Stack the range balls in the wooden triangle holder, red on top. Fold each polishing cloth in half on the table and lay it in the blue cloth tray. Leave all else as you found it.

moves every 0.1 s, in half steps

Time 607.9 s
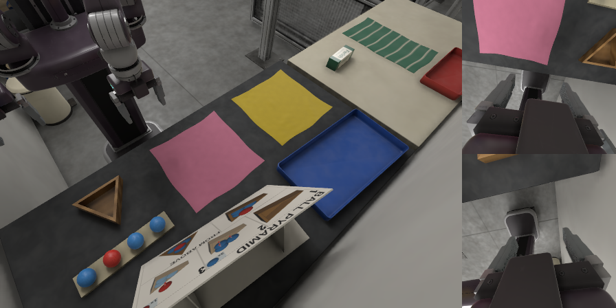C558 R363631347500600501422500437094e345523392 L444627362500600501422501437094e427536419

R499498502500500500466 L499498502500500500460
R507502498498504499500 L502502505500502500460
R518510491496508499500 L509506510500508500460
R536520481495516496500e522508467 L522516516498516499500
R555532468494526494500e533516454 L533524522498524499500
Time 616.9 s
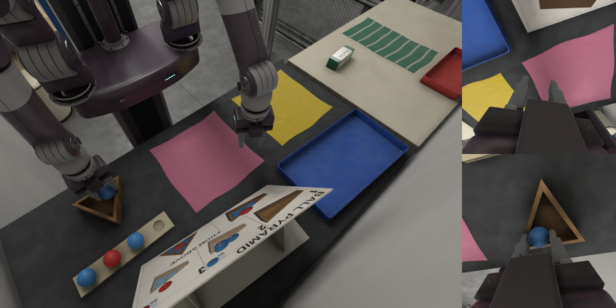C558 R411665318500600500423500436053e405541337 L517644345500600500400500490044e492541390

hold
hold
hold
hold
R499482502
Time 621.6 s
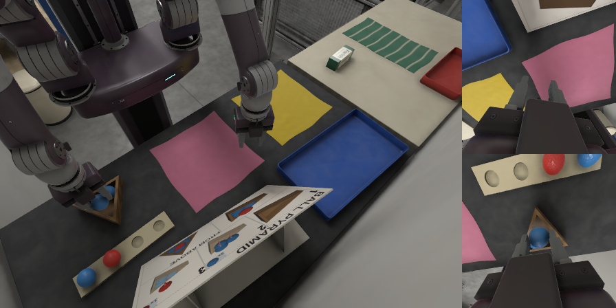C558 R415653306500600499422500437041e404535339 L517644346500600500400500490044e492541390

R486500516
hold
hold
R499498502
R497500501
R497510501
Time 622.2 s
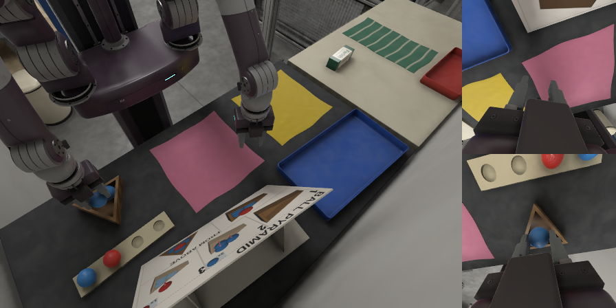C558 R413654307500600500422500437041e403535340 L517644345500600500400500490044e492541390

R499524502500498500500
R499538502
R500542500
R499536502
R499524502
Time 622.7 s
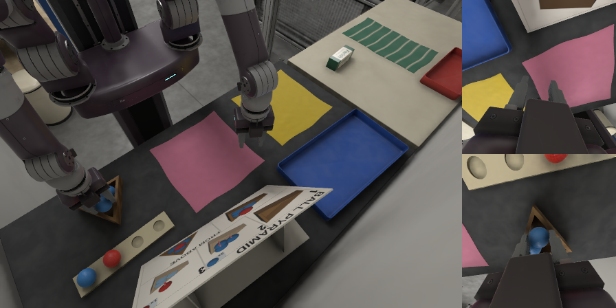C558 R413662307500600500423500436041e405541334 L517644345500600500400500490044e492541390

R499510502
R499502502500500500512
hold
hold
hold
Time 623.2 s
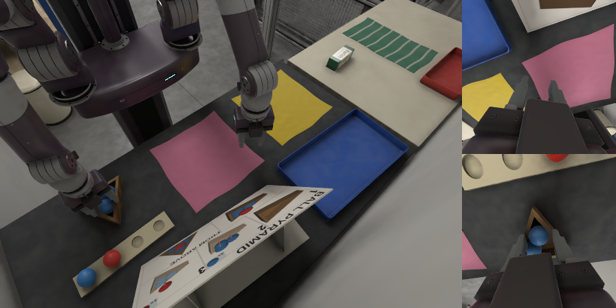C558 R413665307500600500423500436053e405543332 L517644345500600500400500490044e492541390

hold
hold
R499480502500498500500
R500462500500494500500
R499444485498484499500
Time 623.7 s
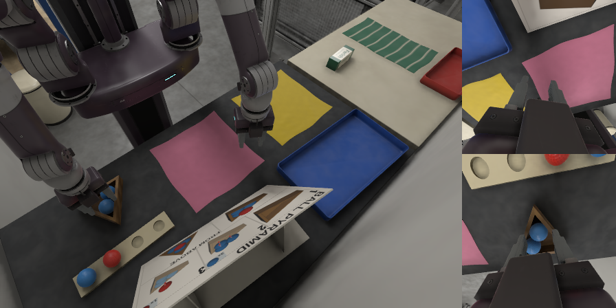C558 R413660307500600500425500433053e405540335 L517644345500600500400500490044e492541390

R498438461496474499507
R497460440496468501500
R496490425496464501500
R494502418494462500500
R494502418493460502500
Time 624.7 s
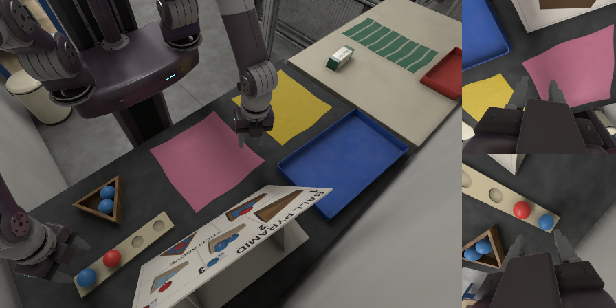C558 R411654267502600492483492402060e402548322 L517644345500600500400500490044e492541390

R500500464496482501500
R499498483496492501500
hold
hold
hold
hold
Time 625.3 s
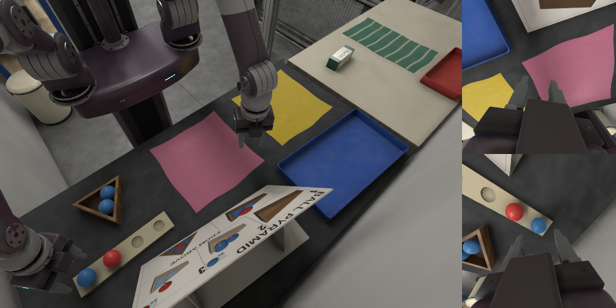C558 R411655263502599490489490401060e401550319 L517644345500600500400500490044e492541390

R499512502
R502528501
R503544499
R501552496
R501546496
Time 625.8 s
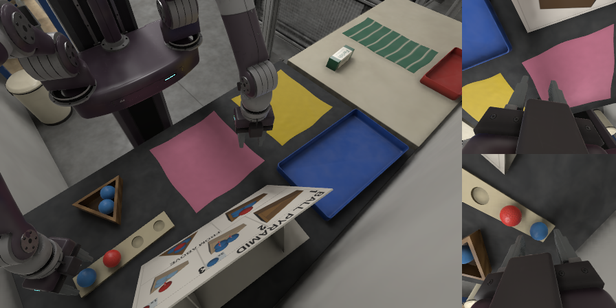C558 R412662262502599490488490401060e402556316 L517644345500600500400500490044e492541390

R500530500
R501512503
R501502503
hold
R499498502498500499470
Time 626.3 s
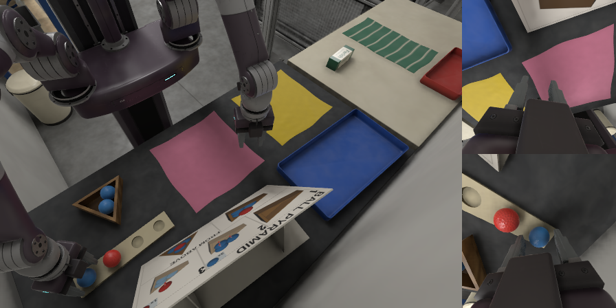C558 R412668262502599490488490401060e403559314 L517644345500600500400500490044e492541390

hold
hold
hold
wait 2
R499482504
R500464506501498503500
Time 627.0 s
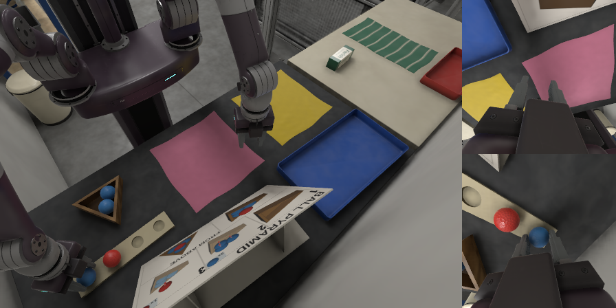C558 R412668262502599489488490401041e402558315 L517644345500600500400500490044e492541390

R497438514501496503500
R495422526502494501500
R490436554504490501500
R486462584506488502500
R485484600508484503500
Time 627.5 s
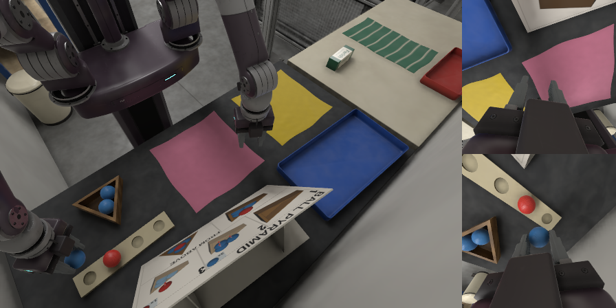C558 R410653270501600491495491401041e401544325 L517644345500600500400500490044e492541390

R484496604508484503500
R481502606508484503500
R481504606508484503500
R482504604508484503500
R484502596508484503500
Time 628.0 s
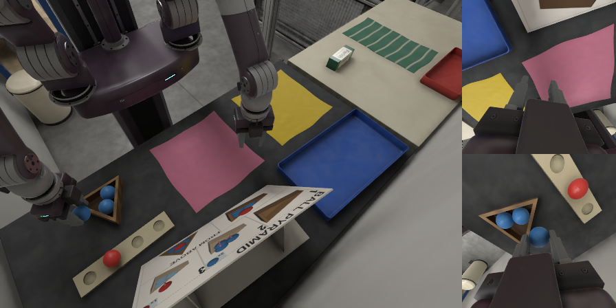C558 R405653300500600497511497401041e399536338 L517644345500600500400500490044e492541390

R488502574506488502500
R492502548504494501500
R496500524
R499498508502498501500
hold
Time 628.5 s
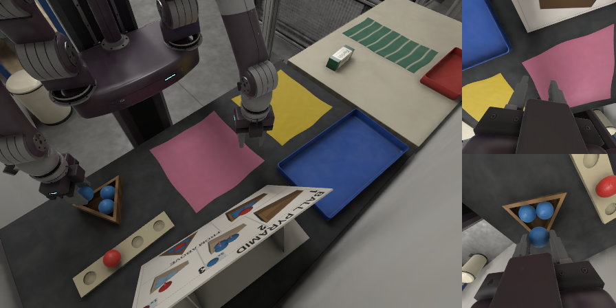C558 R403653311499600500517500401041e398533342 L517644345500600500400500490044e492541390

hold
R499512502
R499528502501502498500
R499540502
R500546500
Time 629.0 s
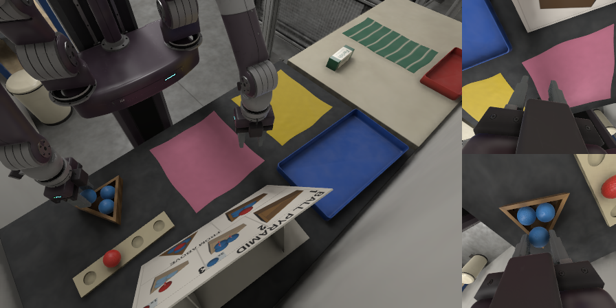C558 R403659311500600501516501401041e399537338 L517644345500600500400500490044e492541390

R499538502
R499524502
R499512504
R499502502498500499512
hold
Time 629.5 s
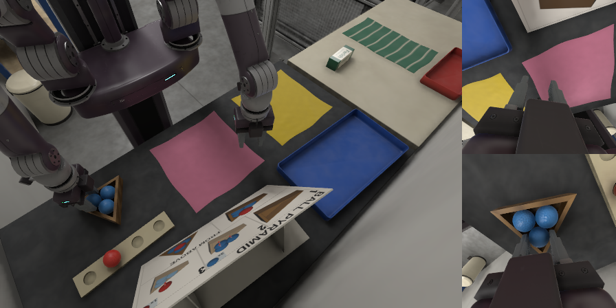C558 R403665311500600500516500401053e399542333 L517644345500600500400500490044e492541390

hold
hold
hold
hold
R499482502
R502464501500498500500
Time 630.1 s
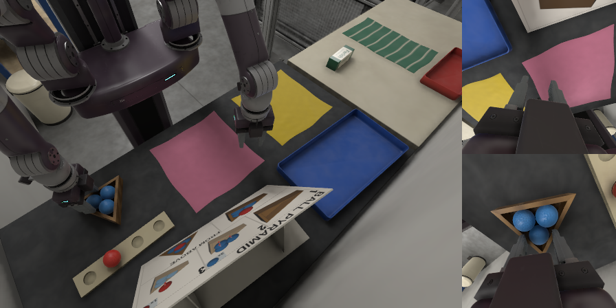C558 R403665311500600500516500401053e399541334 L517644345500600500400500490044e492541390

R511444485500494500500
R523436463500492500507
R538458437502490501500
R550488415502488501500
R555502407500486500500
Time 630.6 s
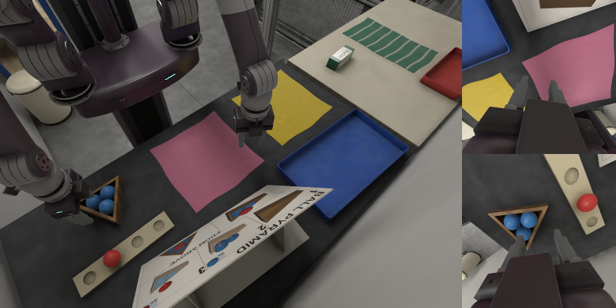C558 R409653300500600500523500403060e402538335 L517644346500600500400500490044e492541390

R552504408498486499500
R552502410498486499500
R549502417498488499500
R538502437498490499500
R524502460498492499500
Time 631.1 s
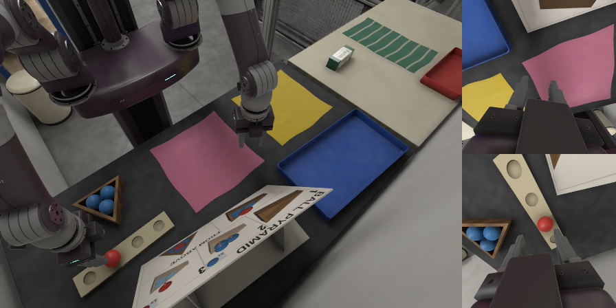C558 R424654275499600501535501406060e409548323 L517644345500600500400500490044e492541390

R513500481
hold
hold
hold
R497514501
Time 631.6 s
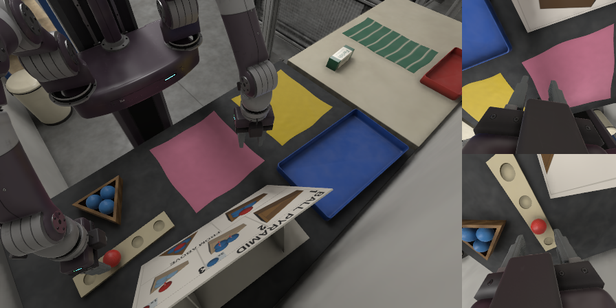C558 R425654272500600500537500407060e410550321 L517644345500600500400500490044e492541390

R497532501501500498500
R497548503
R495556503
R497550503
R499534502
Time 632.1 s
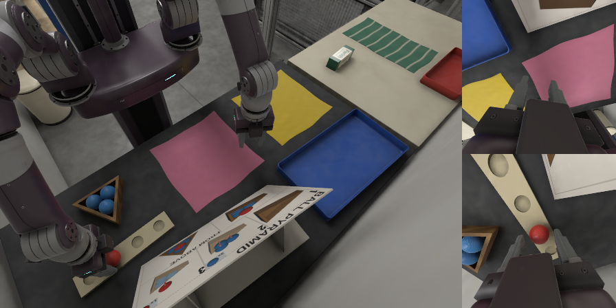C558 R425666272500600501537501407060e411558317 L517644345500600500400500490044e492541390

R499514502
hold
hold
R501498503498500499470
hold
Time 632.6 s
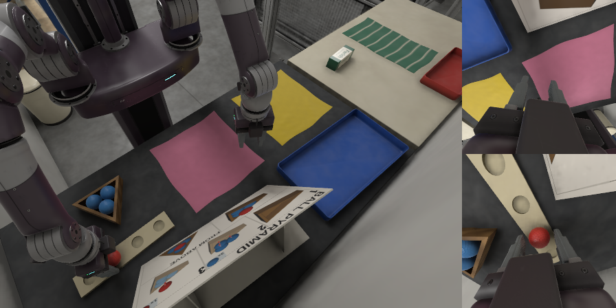C558 R425669272500600500537500407060e411559316 L517644345500600500400500490044e492541390

hold
hold
hold
hold
R499482502
R499464502
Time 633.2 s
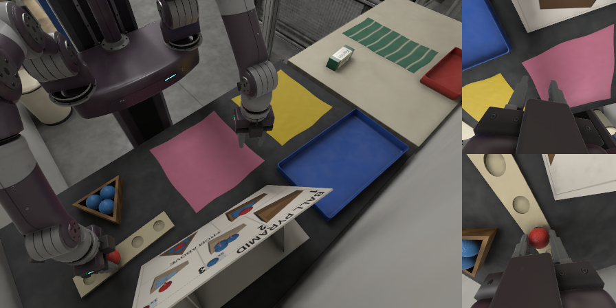C558 R425667272501600500537500407041e411558317 L517644345500600500400500490044e492541390

R499436504500498500500
R498414506500496500500
R490410522500492500500
R482424547502488501500
R473456573502484501500
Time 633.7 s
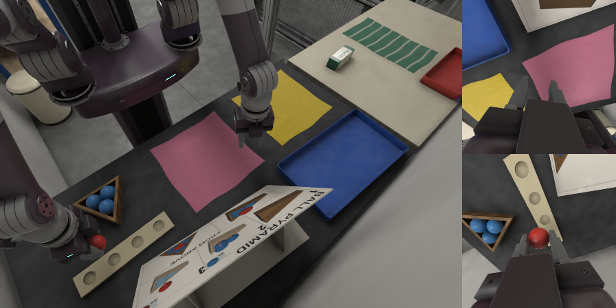C558 R422648279501600499543499410041e407544326 L517644345500600500400500490044e492541390

R465484590501482503500
R463498597501482503500
R462502599502482501500
R464504595502480501500
R467504590502482501500
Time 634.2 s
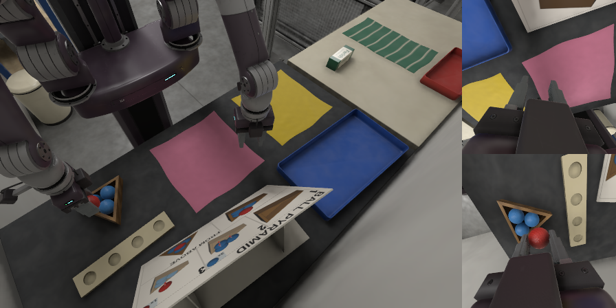C558 R412648304500600500558499419041e402533341 L517644345500600500400500490044e492541390

R474502569502486501500
R483500545502492501500
R492500523
R497500508
hold
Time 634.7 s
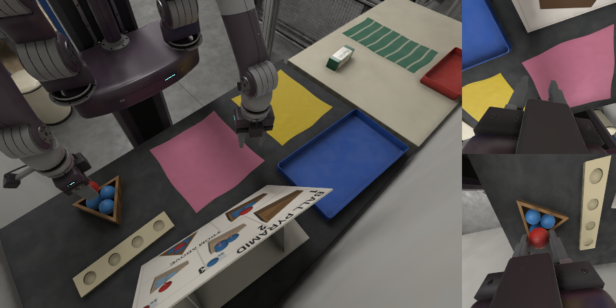C558 R409648312500600500562500422041e400531346 L518644345500600500400500490044e492541390

hold
R499510502
R499526502498498499500
R499538502
R499544502
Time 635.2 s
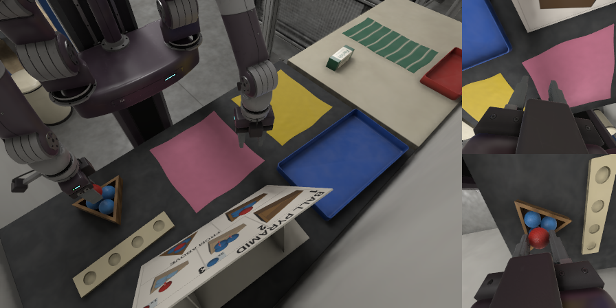C558 R409655312500600500563500422041e401534343 L517644345500600500400500490044e492541390

R500536500
R499524502
R499512504
R499502502499500502512
hold
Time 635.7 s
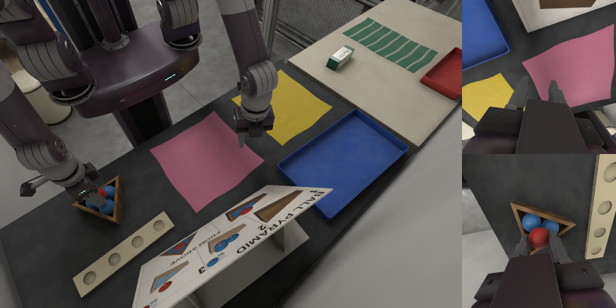C558 R409660312499600500563500422052e402538338 L517644346500600500400500490044e492541390

hold
hold
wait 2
R499480502 L501502503500506500500
R501462503 L502508501500514500500
R514444503 L504512501500522500500
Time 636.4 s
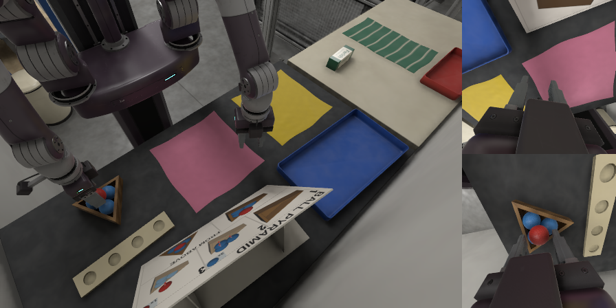C558 R409656312499600500563500422053e402535341 L518645345500600500400500495044e492541390

R529436501500500500491 L506514502500532500500
R555454500 L506510500500536500500
R578478499503502499500 L506504500500538500500
R592492497 L507498498500538500500
R596498499502502501500 L507496498501538503500
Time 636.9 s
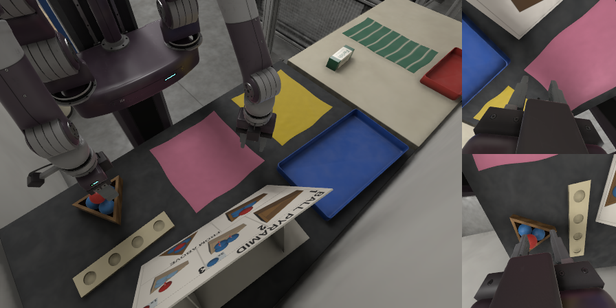C558 R425646311499600500562501422044e408532347 L519647345499600501404499528044e494543389

R597498499 L506496500501538503500
R597498499501502498500 L506496502500538500500
R597498499 L506494500500538500500
R597498499503502499500 L506496500500538500500
R597502499 L506500500499538502500
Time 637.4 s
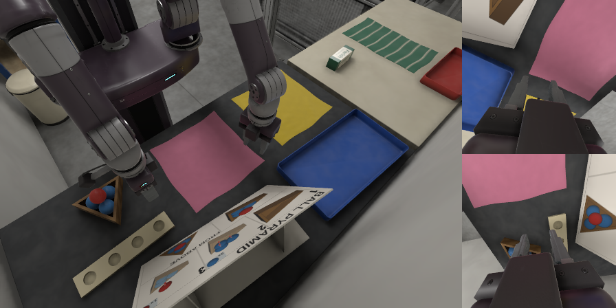C558 R448646310498600501561502421044e422537344 L521646344499600502418498557044e495544388

R598510497 L506506500499536502500
R587532498501502498500 L504528499500530500500
R574554500 L503552499500524500500
R557572500 L502570501500516500500
R540578499 L501576503500508500500
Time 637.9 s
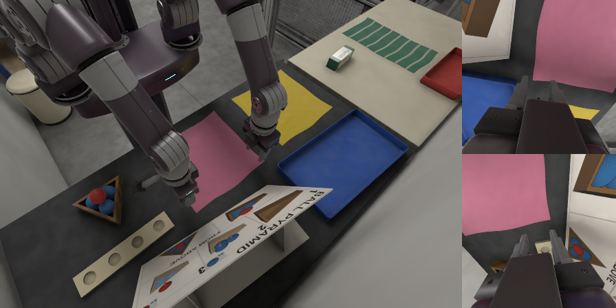C558 R472657309497600503560504420044e437550340 L523657344498600503439496579044e498551384

R527566501 L499562502500504500500
R516546501 L499542502
R508522503 L499520502
hold
hold
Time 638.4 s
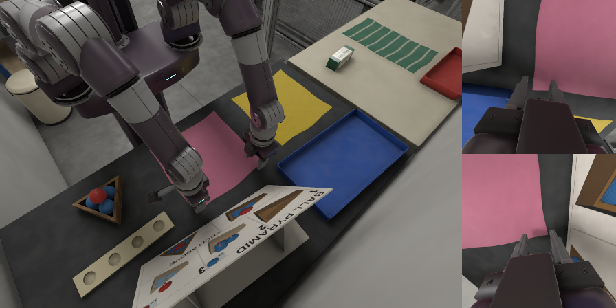C558 R477667309498600502560503420044e442558338 L523667344498600503440496580044e500558381

hold
R500502500 L499502502
R508516501 L504516508
R516532503502498501500 L509530511500498500500
R514534503502496501500 L509532510
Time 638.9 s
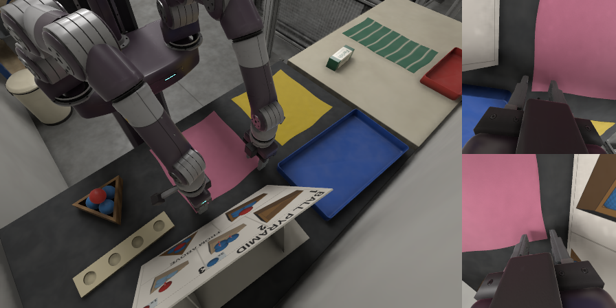C558 R478671309498600503560504420044e444561337 L524671345498600503440496580044e502560381

R506526502 L504526506498498499500
R501516503 L499514504
R499508502
R499508502
R497506501 L496506505
